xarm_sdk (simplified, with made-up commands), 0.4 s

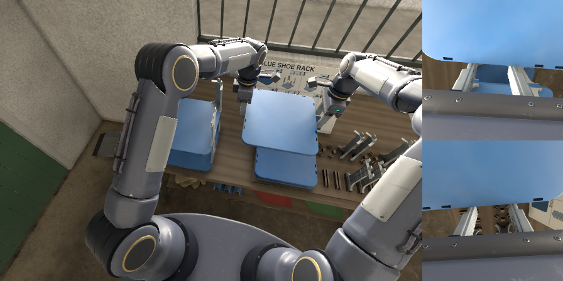R 589 -264 255, 0 4 -100, 100 1 0, 50. L 587 11 256, 0 -3 -100, -100 -1 0, 50. Base. Camera 43 14 835, 53 12 -84, 22 -98 0
right.set_servo_cartesian([589.4, -264.2, 254.8, -179.8, -2.1, 90.6])
right.set_gripper_position(387)
left.set_servo_cartesian([586.5, 11.1, 255.9, -179.8, -2.0, -89.3])
left.set_gripper_position(389)
base.move(0.0, 0.0, 0.0)

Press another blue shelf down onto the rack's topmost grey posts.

right.set_servo_cartesian([586.4, -175.6, 332.4, -179.6, -3.1, 91.1])
left.set_servo_cartesian([581.5, 86.3, 334.0, -180.2, -2.9, -89.4])
base.move(0.0, 0.1, 0.0)
